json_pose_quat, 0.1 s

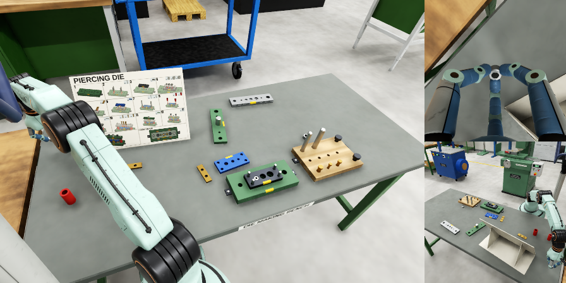R 587 342 66, 13 9 -99, 31 -95 -5, 15, tips 0 -15 146, 13 8 146, -14 8 146. Base. Camera -242 -17 759, 64 -25 -73, -33 -94 3
{"arm": {"position": [0.587, 0.342, 0.066], "rotation": [0.036, -0.985, -0.155, -0.074], "gripper": 0.015, "thumb": [0.000, -0.015, 0.146], "index": [0.013, 0.008, 0.146], "middle": [-0.014, 0.008, 0.146]}, "base": [0.000, 0.000, 0.000]}

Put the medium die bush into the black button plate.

{"arm": {"position": [0.543, 0.309, 0.079], "rotation": [0.032, -0.988, -0.142, -0.060], "gripper": 0.001, "thumb": [0.000, -0.005, 0.141], "index": [0.001, 0.001, 0.139], "middle": [0.000, 0.000, 0.138]}}
